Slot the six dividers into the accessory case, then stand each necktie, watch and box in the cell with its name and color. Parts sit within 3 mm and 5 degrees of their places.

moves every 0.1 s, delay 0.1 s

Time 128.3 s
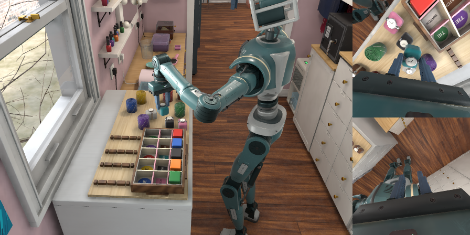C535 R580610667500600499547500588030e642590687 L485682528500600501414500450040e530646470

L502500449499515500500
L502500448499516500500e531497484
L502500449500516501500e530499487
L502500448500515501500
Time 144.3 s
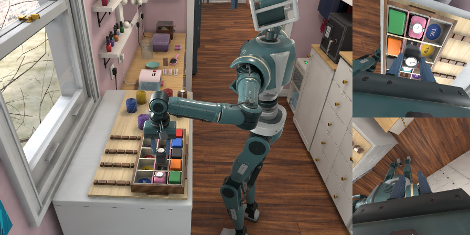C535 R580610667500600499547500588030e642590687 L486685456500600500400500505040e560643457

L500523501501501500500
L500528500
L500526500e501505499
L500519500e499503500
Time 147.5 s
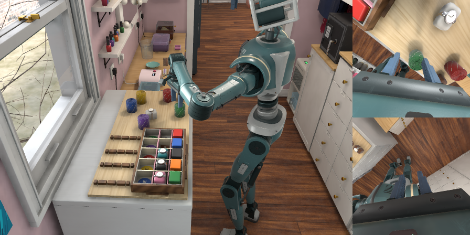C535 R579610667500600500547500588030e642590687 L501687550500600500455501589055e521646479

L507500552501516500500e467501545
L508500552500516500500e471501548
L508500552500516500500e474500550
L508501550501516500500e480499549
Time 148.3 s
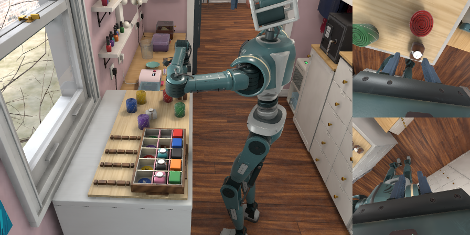C535 R580610667500600500547500588030e642590687 L508689592500600500500500600055e500646518

L500502504500502501500
hold
L500500500500500500500
L500500499
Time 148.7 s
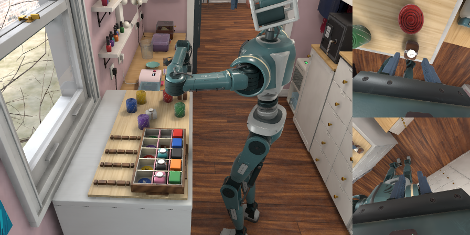C535 R580610667500600499547500588030e642590687 L509690596500600500505500600055e499647522

hold
L500507499
L500520500
L499525500501501500500
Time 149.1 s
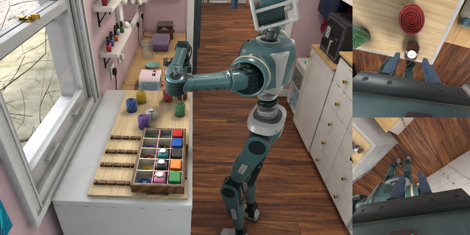C535 R580610667500600499547500588030e642590687 L509693595500600500504500600055e499648521

L499521500
L500513500500500500500
L500507500
L500502500
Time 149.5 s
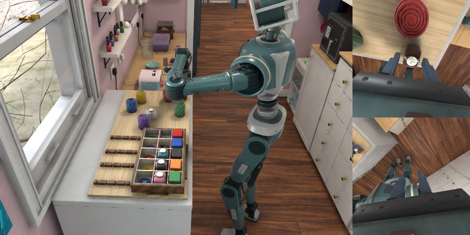C535 R580610666500600499547500588030e642590687 L509700596500600500505500600055e500652520

hold
L500500500500500500481
hold
L500500500
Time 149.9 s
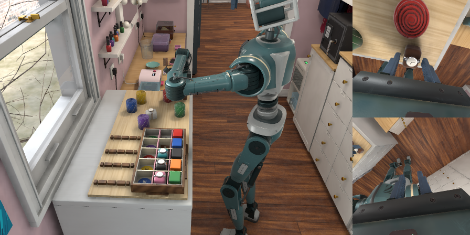C535 R580610666500600499547500588030e642590687 L508701596500600500505500600048e500652520

hold
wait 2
L500497500500500500495
L500486500
L500474499500499500500
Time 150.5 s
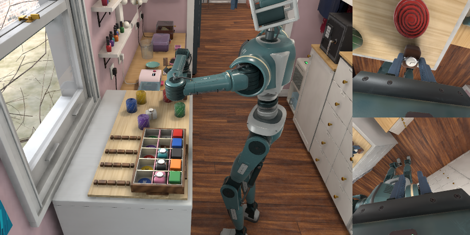C535 R580610667500600499547500588030e642590687 L509700595500600500505500600040e500652520

L499464492500493500500
L497462484500486500500
L495470471500483500500
L493481461500482499500
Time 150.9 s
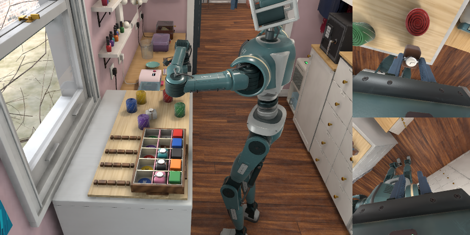C535 R580610667500600499547500588030e642590687 L508687592500600501494499600039e500646518

L492491455500482499500
L491497454499482500500
L492500454499481500500
L492500454500481500500
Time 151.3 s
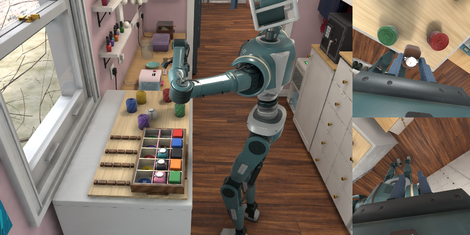C535 R579610666500600499547500588030e642590687 L504682574500600501468499595039e506645500

L492500453500482500500
L491500454499482500500
L491500455499482500500
L492500454500482500500
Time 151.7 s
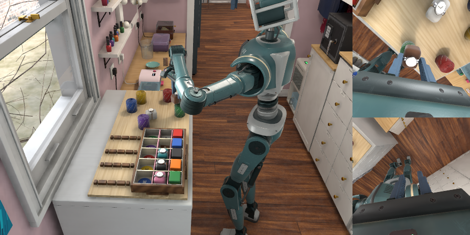C535 R580610666500600499547500588030e642590687 L500682554500600501443499582039e517645482

L492500453500482500500
L492500453499481500500
L491500454499481500500
L491500454500482500500
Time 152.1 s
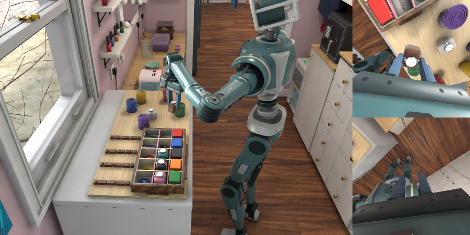C535 R580610666500600499547500588030e642590687 L497682534500600501423500563039e532645469

L491500454500482500500e529500484
L492500454499482500500e525502486
L492500454499482500500e524502490
L491500454500482500500
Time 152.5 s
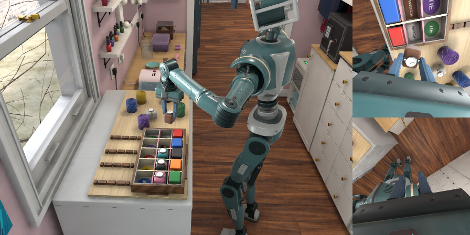C535 R580610666500600499547500588030e642590687 L493682514500600501408500540039e545645462

L491502455500482500500
L492503457500483500500
L494507467499486500500
L496509479499490500500
